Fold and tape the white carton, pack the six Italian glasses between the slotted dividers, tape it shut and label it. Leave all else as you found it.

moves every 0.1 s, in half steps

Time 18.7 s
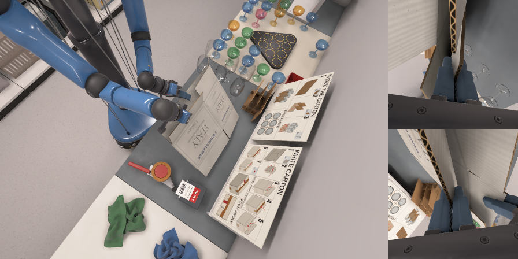C571 R510690332539587528420517558007e418664349 L512704363581559498446575538008e448688438

R532430517507532505500 L531446531512530509500
R533438509507530505500 L530450525514530508500
R533444502505530504500 L529452520513530507500
R532448496504532503500 L527456515513530507500
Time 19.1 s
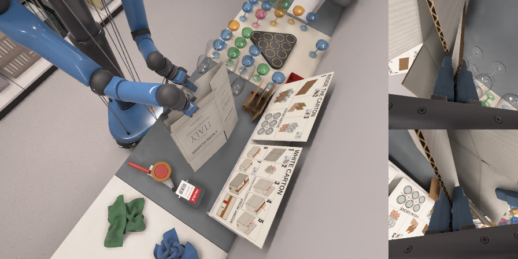C571 R517677333541588523435510576007e425659350 L519693367573566484451567556008e447689443

R532456487503532501500 L525460509515532506500
R529464477500532500500 L523460501515532506500
R524474469497532499500 L517462493515532506500
R521480459496532497500 L513466486515532503500
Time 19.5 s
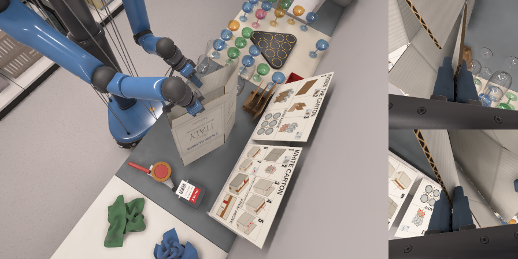C571 R523670329545588515455508589008e430653349 L523685367564573475463558573008e451688438

R515488453496532497500 L507470480514532501500
R510498451496534500500 L502472478513534502500
R502504451496534500500 L496476480513534502500
R498510451497534499500 L490482482510534501500
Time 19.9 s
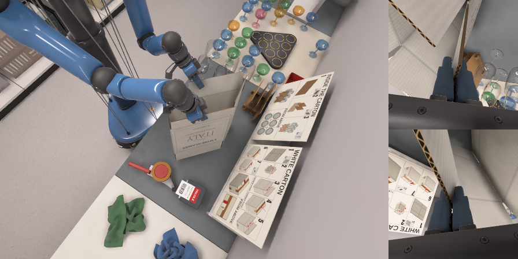C571 R525669319548588504478508597008e431651347 L524680362555577468481549585008e456687431

R493514454501534502500 L487486489506534499500
R490516457505534502500 L485490494502534499500
R486516462508532502500 L486492499499534498500
R481516465513532502500 L485494502497532499500
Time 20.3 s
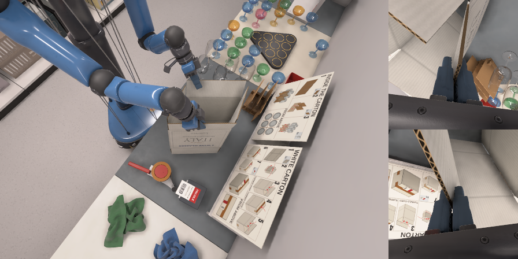C571 R523671311547588499502500600008e430651344 L521679361546578458502546589009e457687432

R479516466514530501500 L486496503497530499500
R478514469516530500500 L486496503497530499500
R478514469517530498500 L487496505496530500500
R484514470517530498500 L484498509496530502500
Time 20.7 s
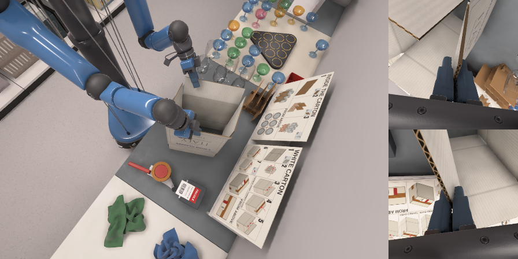C571 R518674304549587502524484596008e426653341 L519679362536578448521548585009e457687435

R500510475512530498500 L477498517498532501500
R521508479508532498500 L467498523498534501500
R553506489504534498500 L445498517500534500500
R573502501502532499500 L430496509502532499500
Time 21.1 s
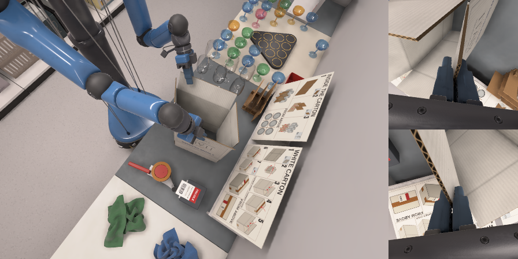C571 R526675301551586497545477586008e428649340 L510679366524578443540546579009e455688438

R556498506502522499500 L445496503502524499500
R520500503499512498500 L478496501500514500500
R477502492 L517498502502506499500
R448504485 L546500504502504499500
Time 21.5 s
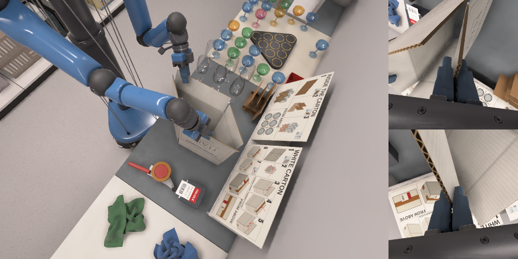C571 R528674302551586493551476583007e431646341 L508678367519580443547544577008e454688438

R434508493496500502500 L563502502
R432510505 L567502493499500498500
R435512520497500504500 L568502483
R444512526497498504523 L562504475499498498522
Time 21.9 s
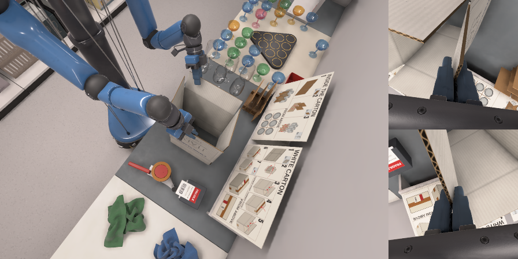C571 R514675303551586491552479583007e423658344 L522679364520580444548542577008e463686433

R467510518 L536502482
R488508507
hold
hold
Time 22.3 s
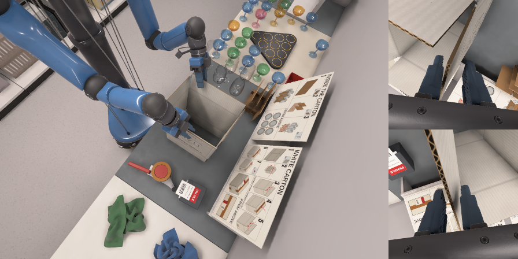C571 R511676305550586491551479583030e420662345 L525679363520580444547542577030e466685431

hold
R496496502 L502496504499500498500
R493476499 L506476511494500494500
R490454494 L507456517490500490500
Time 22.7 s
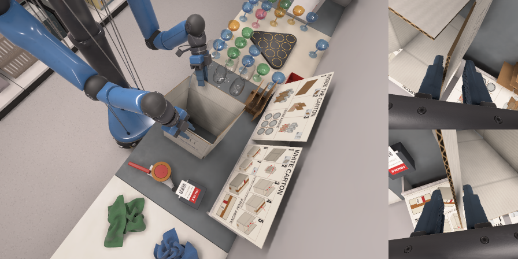C571 R510672304550586491551479584030e420661345 L526675364523578441549543576030e466686432

R489444492 L509446520488500486500
R490448494 L509450520489500488500
R494468497 L505468513493500492500
R497488499
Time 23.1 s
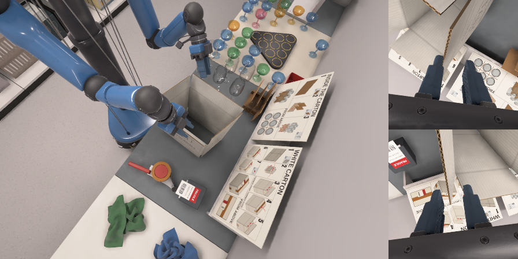C571 R508663303550586491551479584030e422658342 L528667368528572436552544573030e467685433

hold
hold
R496496500489492501494 L522476479495488507512
R491492500478484501477 L541454459490476515540
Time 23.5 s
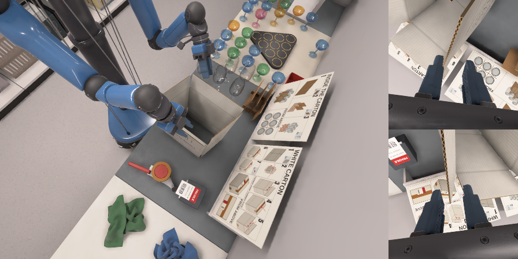C571 R507663303550586488547485587030e422658343 L531663364530571436546548575030e470684431

R483490502474480498500 L544450451490474519540
R472490504474478498470 L537454447491474521540
R461490508473480501500 L528460443492474523540
R452490513473480501500 L522466440494476522539
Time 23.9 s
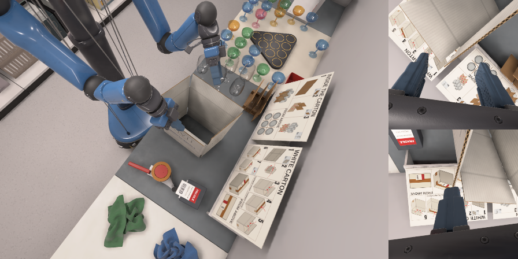C571 R501661305553582479533503594000e418664346 L539654352530572438521559578077e482677419

R445490521475480500500 L514472438494476522500
R438490525475480500500 L508478436495476523500
R435492531475478500500 L504486432497478524500
R432496535474478503500 L500494429498478526500
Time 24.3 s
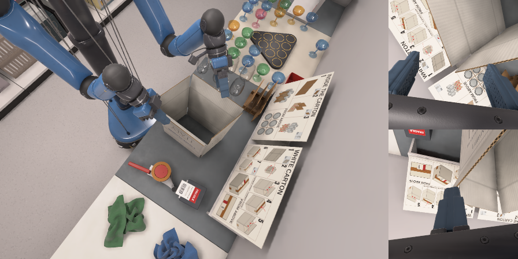C571 R487659311557577472517522596000e409672352 L541650337527576441496562578094e488669408

R430498539475480505500 L497502429498478526500
R434500541477480504500 L493508429500480525500
R437506544477478508500 L489512426502478524500
R440508544478476510500 L488518424502478524500
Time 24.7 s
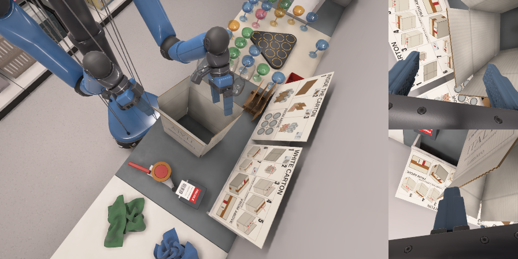C571 R472659320559574468500540592000e398680359 L539653321521581446470558576094e489661397

R450512541478478510500 L486524425503478526500
R460518540479478512500 L487530427503478526500
R473522538481478515500 L487536432504478523500
R485524536481478515500 L488540433504478523500
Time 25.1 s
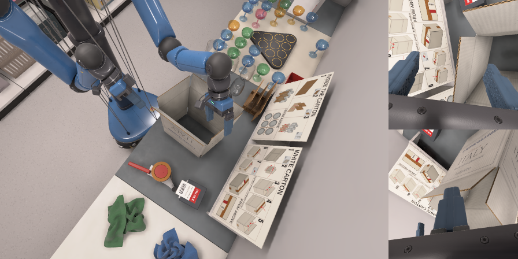C571 R464663328558574466481553582000e389684366 L536660305513586452447548570094e489654388

R495528532482478517500 L490542437504476523500
R499530528484478516500 L491542446503478521500
R502518517491486509500 L494528469501486513500
R501506506497496504500 L497510490
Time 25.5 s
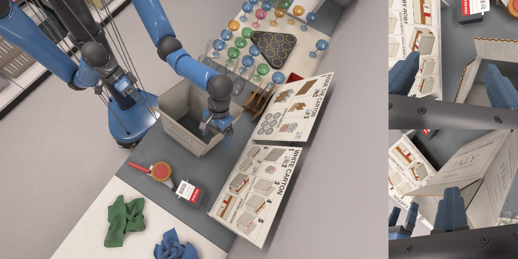C571 R464668333555576466466558574000e385686370 L535667295508589455432538563094e489647383

hold
hold
hold
hold
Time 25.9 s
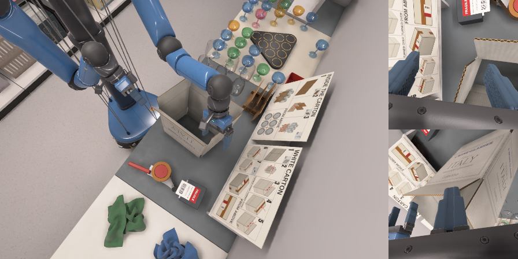C571 R464668333555576466466558574000e385686370 L535667295508589454433539563094e489647383

B496501501
B484503504
B471505508
B467505509
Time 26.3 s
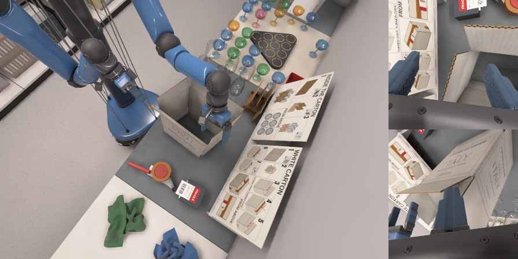C571 R462669340555577467464558574000e382686375 L534668303509589455432538562094e486647390

B474504507
hold
hold
hold
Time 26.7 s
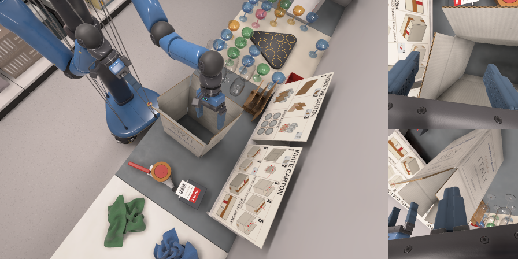C571 R458667349556576466464559572000e379686381 L530665313510588454431540561094e483647397

L513518477
hold
hold
hold
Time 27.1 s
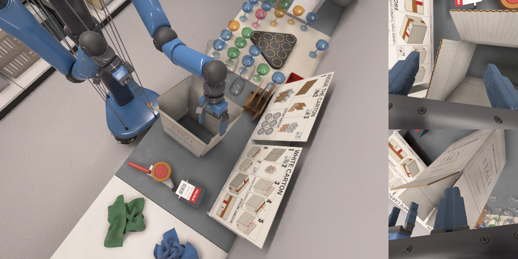C571 R460668346556576467464558573000e380686381 L532667310509589455431539561094e484647396

hold
hold
hold
R540506503500490500500 L535502497504496500500
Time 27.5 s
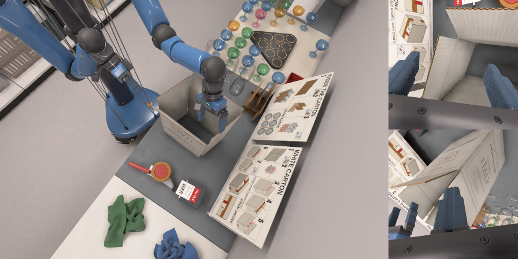C571 R461668346556576467463558572000e379686381 L532667310510589455431539561094e483647397

R573504521500478500500 L560492510507492501500
R585500533501474502500 L569486521507490505500
R579498536501476502500 L561486524504490507500
R548498524502484499500 L537490514503492505500
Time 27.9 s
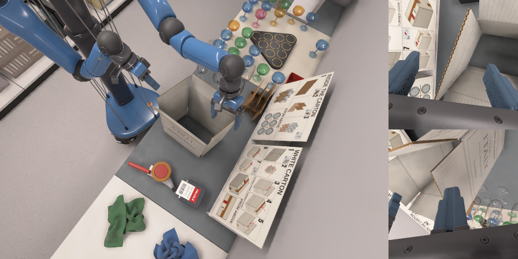C571 R478669353560577478451557565000e389683379 L546665314509591460425533558094e491637395

R516500507
L496498497500500500500
hold
L497500499
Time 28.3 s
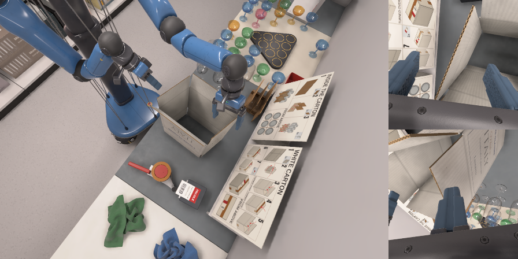C571 R478669352561576479450557565000e390682379 L546664314509591460425533557094e492636396

hold
hold
R502498504 L502500504
R500498504 L502500504
